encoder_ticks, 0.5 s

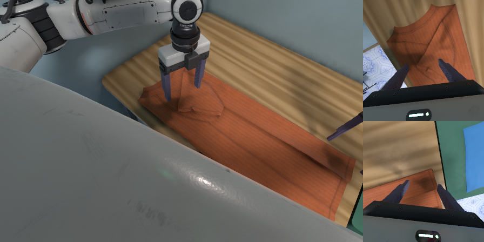R joints 81 51 -89 92 -96 87 -101, 488 -298 863, -3 -3 -100, -61 -79 4, 96. L joints 71 43 -75 102 79 -96 116, 454 204 877, -3 0 -100, 86 -50 -3, 102. Torso joints 360. Base. Head 29 60. Camera 128 32 1312, 44 24 -87, 48 -88 0
2970,2630,1039,3094,953,3037,897,96,2861,2541,1199,3204,2943,954,3367,102,360,0,0,2048,2373,2732

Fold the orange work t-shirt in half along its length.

2983,2572,1049,2999,961,3053,912,76,2859,2612,1206,3260,2953,963,3152,76,360,0,0,2048,2373,2731
